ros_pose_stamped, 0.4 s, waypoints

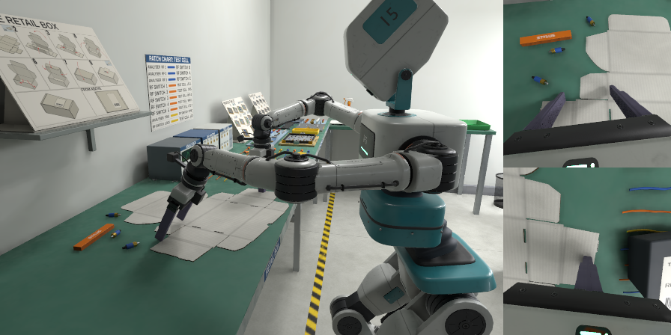R 467 -277 15, 0 0 -100, -35 -94 0, 0. L 700 101 24, 47 -19 -86, -21 -97 10, 110. Base. Camera 351 1033 461, 11 -96 -26, -99 -12 -1
right_pose: {position: {x: 0.4669, y: -0.2774, z: 0.0150}, orientation: {x: -0.984, y: 0.179, z: 0.000, w: 0.001}}
right_gripper: {position: 0.0000}
left_pose: {position: {x: 0.6999, y: 0.1005, z: 0.0235}, orientation: {x: 0.960, y: -0.087, z: 0.254, w: 0.077}}
left_gripper: {position: 0.1097}
base: {forward: 0.0000, left: 0.0000, turn_left: 0.000}

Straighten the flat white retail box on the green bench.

right_pose: {position: {x: 0.4668, y: -0.2779, z: 0.0100}, orientation: {x: -0.993, y: 0.120, z: -0.001, w: 0.002}}
left_pose: {position: {x: 0.6492, y: 0.1266, z: 0.0182}, orientation: {x: 0.981, y: -0.064, z: 0.172, w: 0.058}}
left_gripper: {position: 0.1100}
